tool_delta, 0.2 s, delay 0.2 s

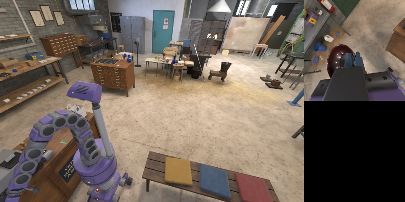R -743 897 187, -32 70 -64, -63 34 69, 11. Base. Camera 2071, 2 58 81, 100 -3 0

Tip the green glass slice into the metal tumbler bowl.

R500500500500500500489 B595501500
